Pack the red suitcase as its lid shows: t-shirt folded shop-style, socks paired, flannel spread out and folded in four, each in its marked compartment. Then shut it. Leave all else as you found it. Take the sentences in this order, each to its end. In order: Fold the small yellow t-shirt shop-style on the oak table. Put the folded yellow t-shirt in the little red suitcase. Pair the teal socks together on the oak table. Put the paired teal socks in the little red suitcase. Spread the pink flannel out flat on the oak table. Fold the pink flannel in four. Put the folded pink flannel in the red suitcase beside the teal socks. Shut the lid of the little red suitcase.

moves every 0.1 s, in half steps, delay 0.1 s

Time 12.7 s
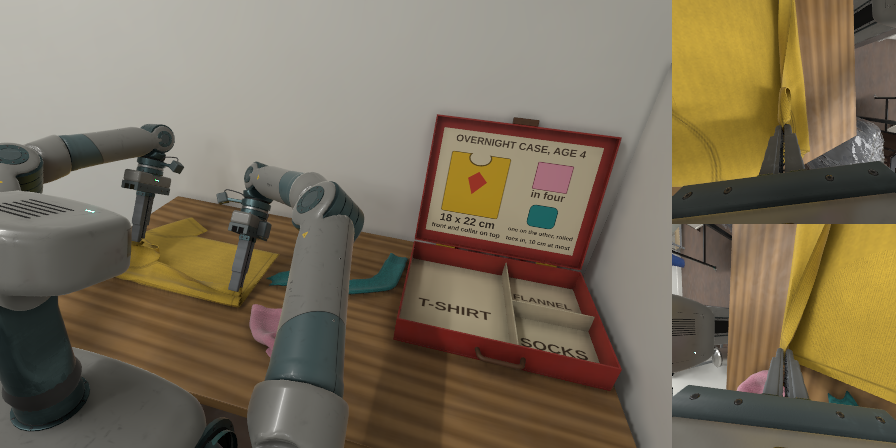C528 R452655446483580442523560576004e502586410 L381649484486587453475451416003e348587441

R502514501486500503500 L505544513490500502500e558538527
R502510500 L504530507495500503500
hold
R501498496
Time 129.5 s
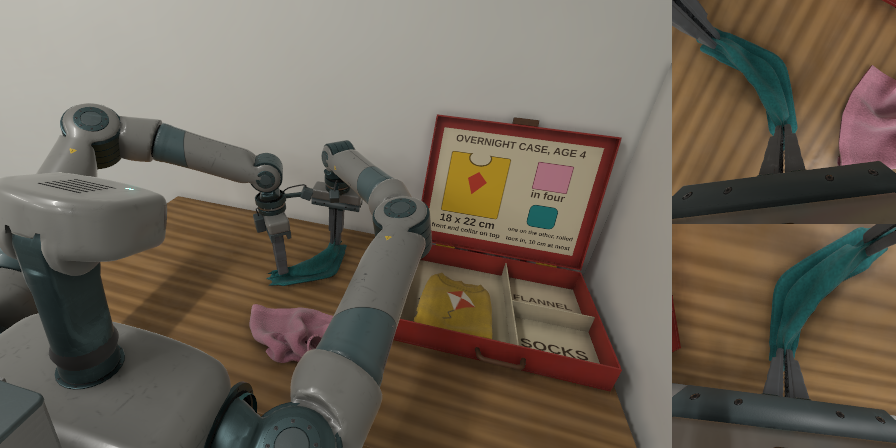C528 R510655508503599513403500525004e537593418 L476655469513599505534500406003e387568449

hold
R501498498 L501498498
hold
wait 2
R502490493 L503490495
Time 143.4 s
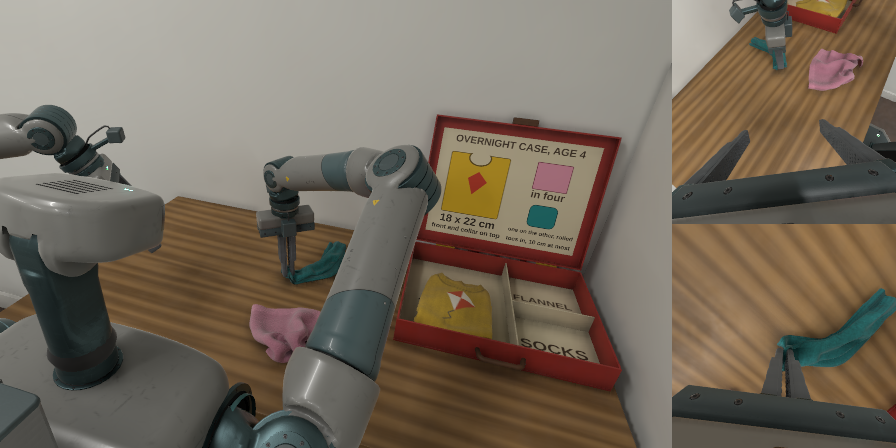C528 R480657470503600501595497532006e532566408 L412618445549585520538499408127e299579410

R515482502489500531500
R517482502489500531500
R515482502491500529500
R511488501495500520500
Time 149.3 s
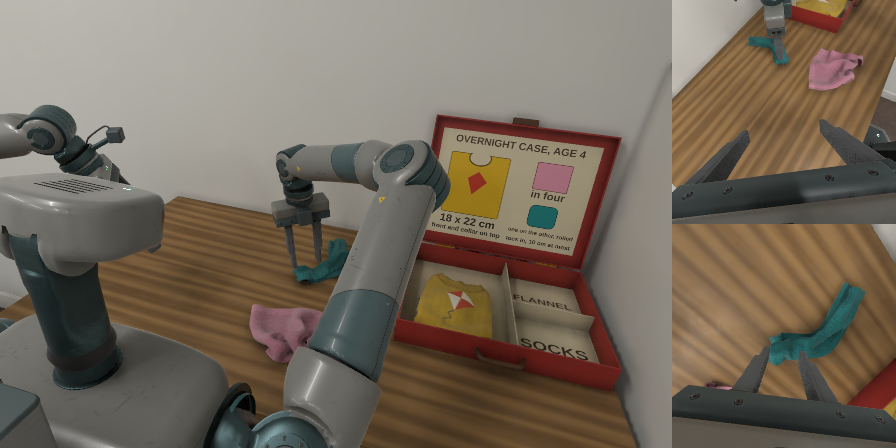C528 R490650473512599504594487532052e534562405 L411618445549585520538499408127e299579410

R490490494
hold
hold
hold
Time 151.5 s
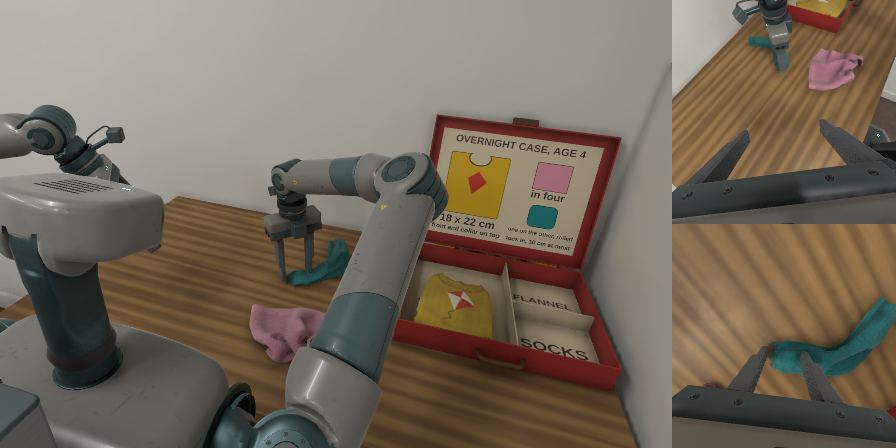C528 R485659472506600503588494546060e536569409 L411618445549585520538499408127e299579410

R501510498
R501508498500500500495
R504504499
R506502501502500500493
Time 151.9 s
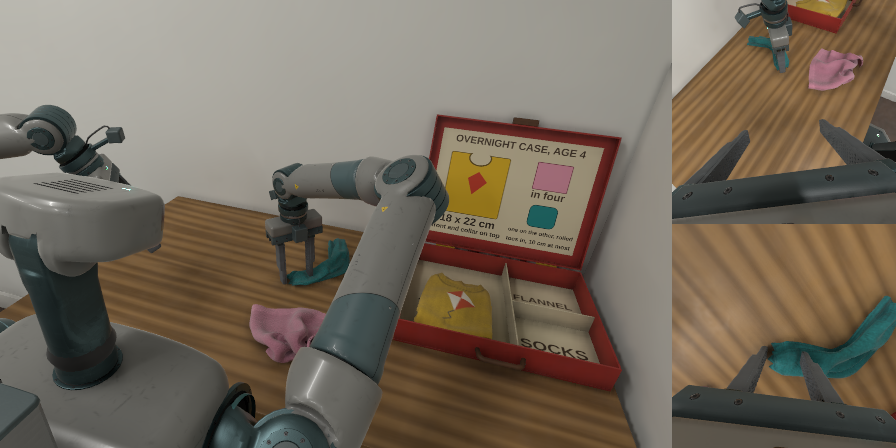C528 R485662472506600503588494546056e536570409 L411618445549585520538499408127e299579410

R506502501501500498500
R509502502501500498492
hold
R509502502501500498497
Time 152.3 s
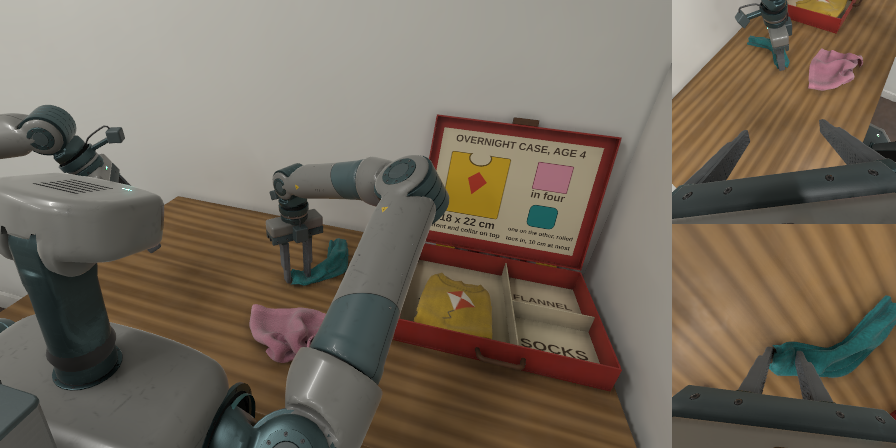C528 R486662472506600503588493546043e536570409 L411618445549585520538499408127e299579410

R509502502
R509502502501500498494
R509502502501500498500
R509502502501500498496
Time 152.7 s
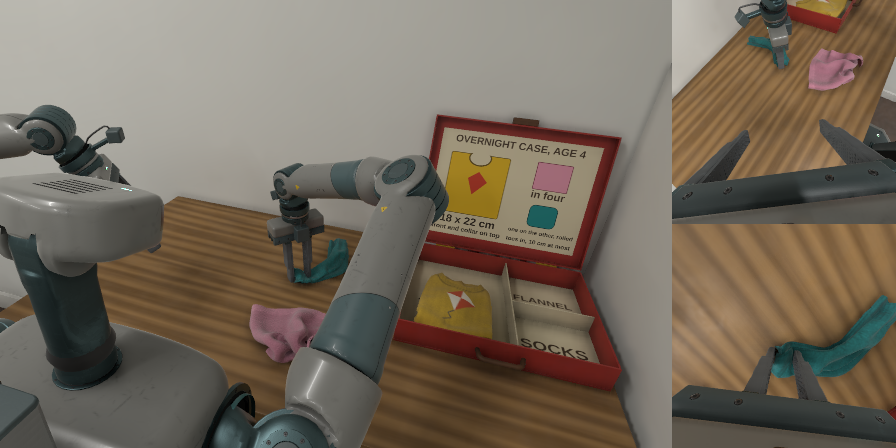C528 R487662473508600504588492546034e536570409 L411618445549585520538499408127e299579410

R509502502501500498500e492496502
R508502500503500497494
R509502502503500495500
R508502500503500495496
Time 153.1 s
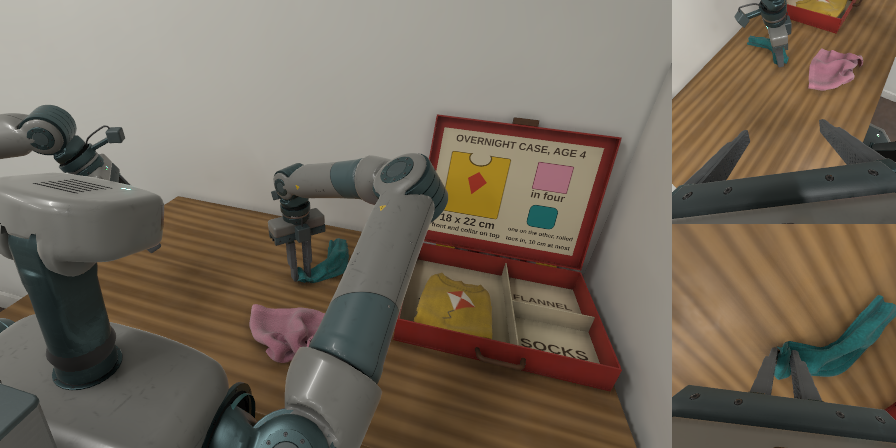C528 R488662474509599505588489546024e535569409 L411618445549585520538499408127e299579410

R509502502503500495500
R508502500503500495494
R508502500502500493500
R506502501504500493493
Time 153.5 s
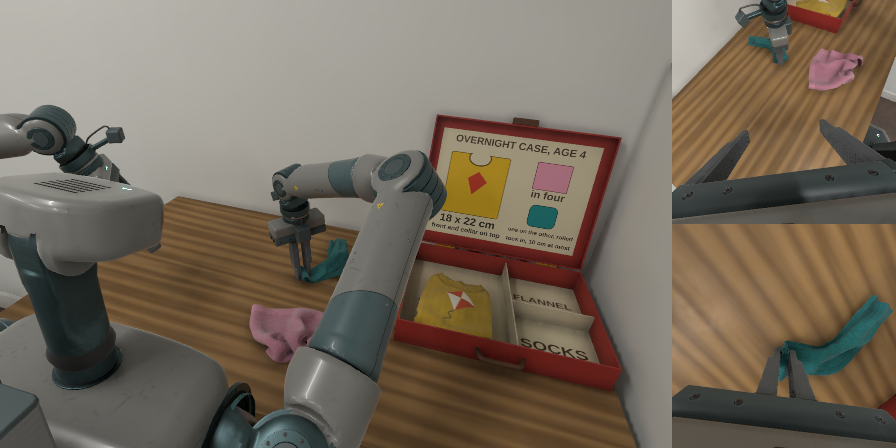C528 R489662474512599507588486546014e535568409 L411618445549585520538499408127e299579410

R509500502505500488493
R509500502507500486500
hold
hold
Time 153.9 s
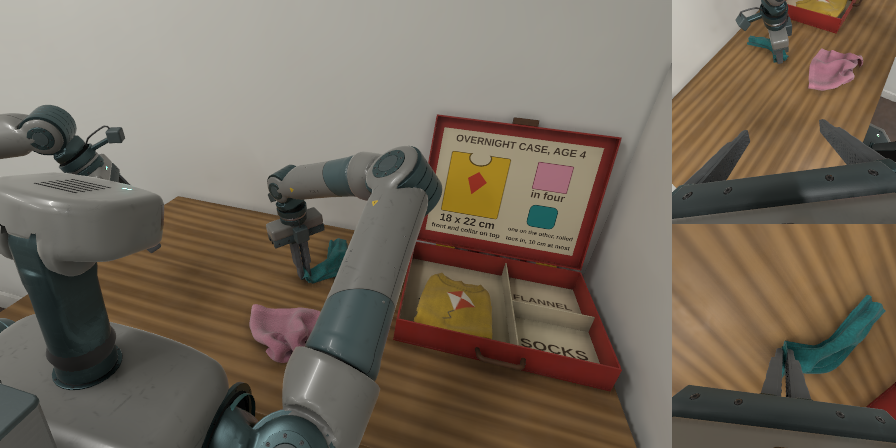C528 R490662475518598509587480545007e532566409 L411618445549585520538499408127e299579410

hold
hold
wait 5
R493498496502504500500
R482494492502510500500
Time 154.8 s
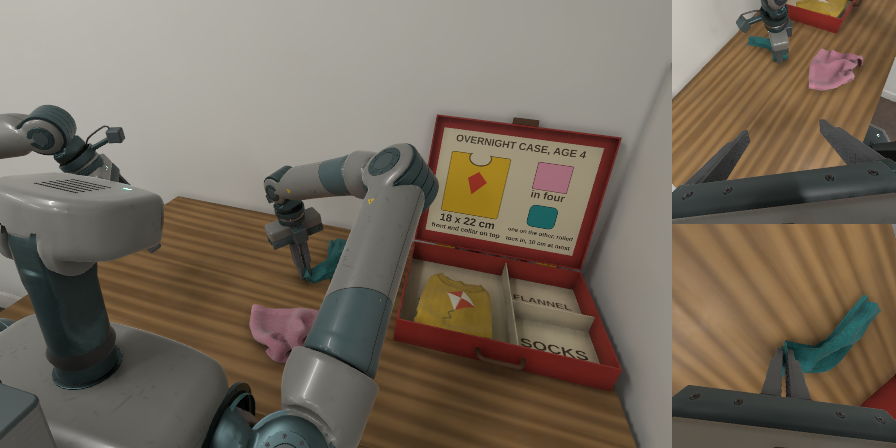C528 R491662475520597510586477545007e531566409 L411618445549585520538499408127e299579410

R469492491500516500500
R462488489500518500500
R458488490500518500500
R454490489500516500500
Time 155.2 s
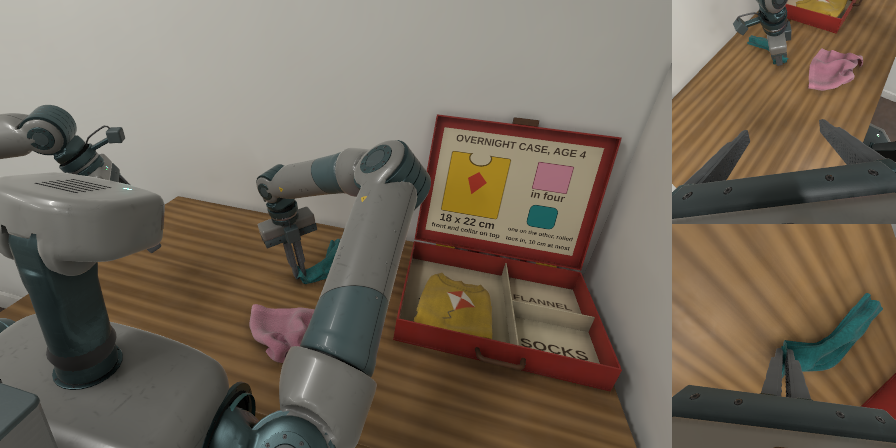C528 R486661474521597509590477538007e527565410 L411618445549585520538499408127e299579410

R450492490500516500500
R446496491500516500500
R445496493500518500500
R442498492500518500500
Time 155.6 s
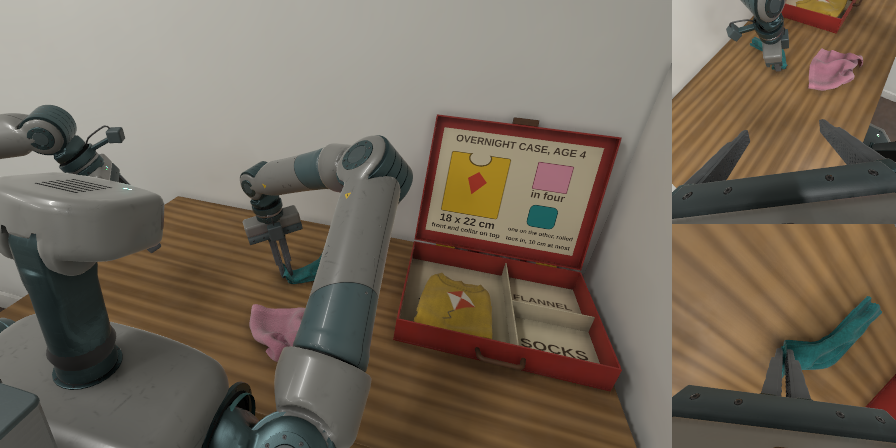C528 R478660472522597507593477529007e519564411 L411618445549585520538499408127e299579410

R442498492500518500500
R443498493500516500500
R443498493502516500500
R443500495502516500500
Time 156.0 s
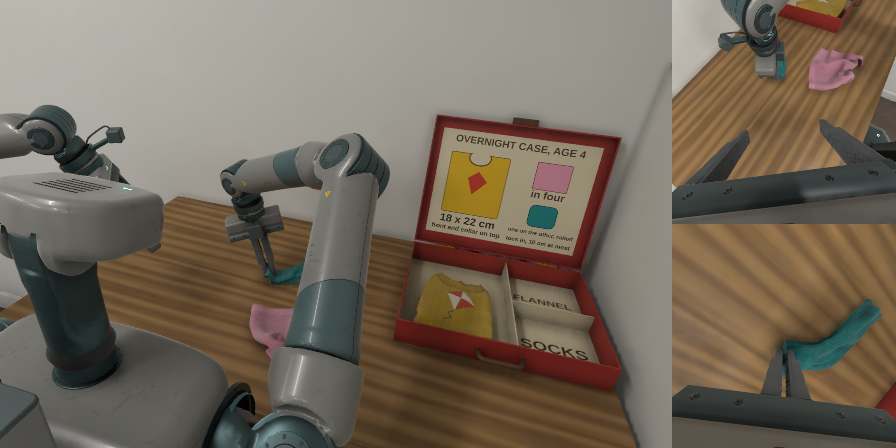C528 R466659471523597504596477518007e508565414 L411618445549585520538499408127e299579410

R445500495500518500500e438508509
R448498496500518500500e440510508
R452498497500518500500
R456498498502516500500
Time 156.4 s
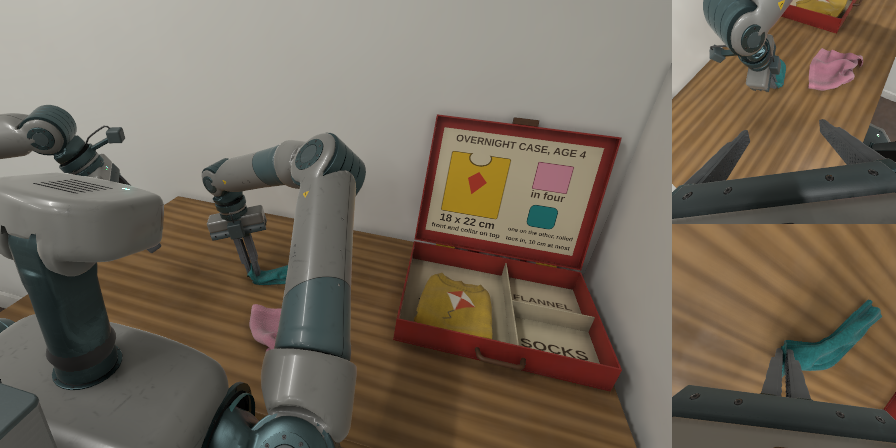C528 R457660471524597502597476509007e500565415 L411618445549585520538499408127e299579410

R461498499500516500500
R467498500500516500500e470524513
R477498499500512500500e482522513
hold
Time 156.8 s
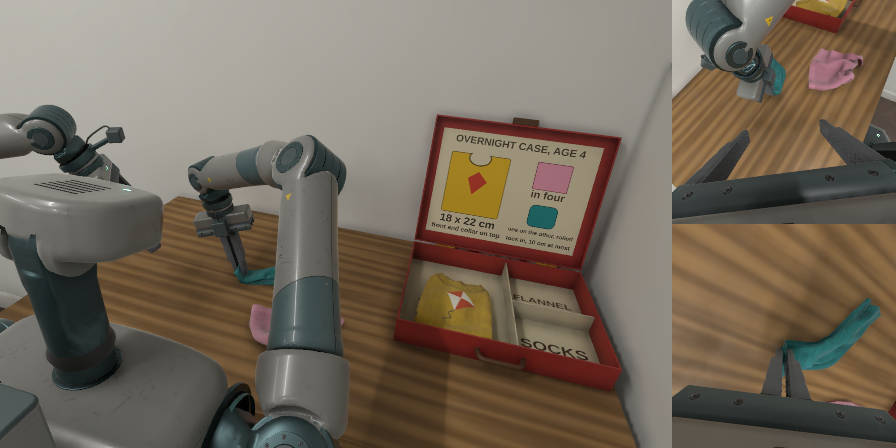C528 R449659471524597499597476498007e493568417 L411618445549585520538499408127e299579410

hold
hold
R505488497500500510500
R508480498501500520500
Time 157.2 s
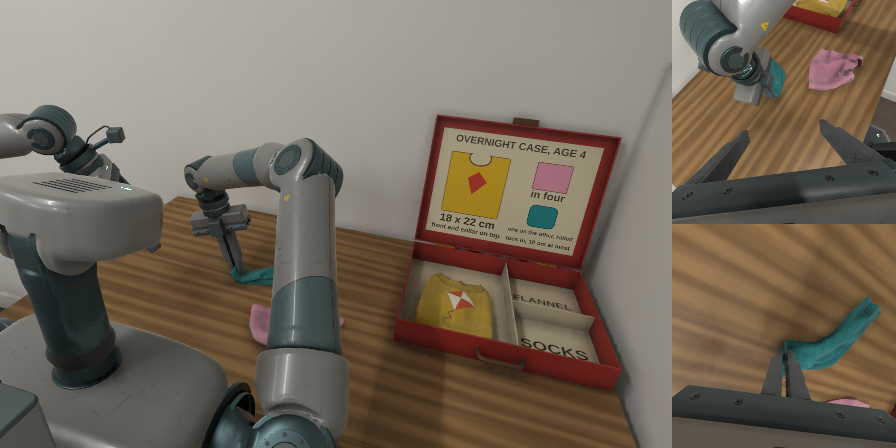C528 R449660471524597499597476496007e493568417 L411618445549585520538499408127e299579410

R512474497503500528500
R512474497501500531500
R514474497501500531500
R516474498501500531500
